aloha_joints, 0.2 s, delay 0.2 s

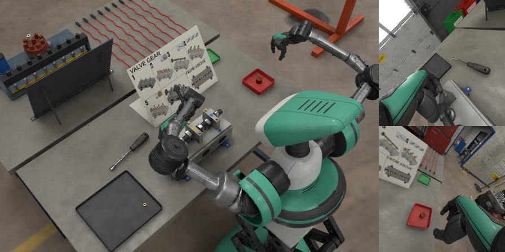R joints 114 87 -80 114 -103 85 -140, 471 -400 250, 0 0 -100, 97 -25 0, 23, tips 15 21 125, 15 73 125, 6 44 74, -10 40 66, -21 39 59. L joints 136 32 -125 106 95 -101 142, 480 198 153, 0 0 -100, -16 -99 0, 0, tips 18 -36 106, 18 -57 108, 7 -44 66, -10 -40 58, -22 -41 53. Torso joints 227. Base. Camera -263 698 1404, 47 -38 -80, -65 -76 -2
[2.376, 0.561, -2.178, 1.855, 1.662, -1.755, 2.476, 0.00, 0.018, -0.036, 0.106, 0.018, -0.057, 0.108, 0.007, -0.044, 0.066, -0.010, -0.040, 0.058, -0.022, -0.041, 0.053, 1.996, 1.515, -1.399, 1.991, -1.796, 1.491, -2.440, 0.24, 0.015, 0.021, 0.125, 0.015, 0.073, 0.125, 0.006, 0.044, 0.074, -0.010, 0.040, 0.066, -0.021, 0.039, 0.059, 0.227, 0.000, 0.000, 0.000]

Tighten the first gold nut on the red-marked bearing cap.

[2.449, 0.890, -2.184, 2.165, 1.285, -1.399, 1.735, 0.00, 0.018, -0.045, 0.101, 0.021, -0.046, 0.102, 0.007, -0.045, 0.064, -0.010, -0.041, 0.057, -0.021, -0.042, 0.051, 1.996, 1.515, -1.399, 1.989, -1.796, 1.490, -2.442, 0.24, 0.015, 0.021, 0.125, 0.015, 0.073, 0.125, 0.006, 0.044, 0.074, -0.010, 0.040, 0.065, -0.021, 0.039, 0.060, 0.227, 0.000, 0.000, 0.000]
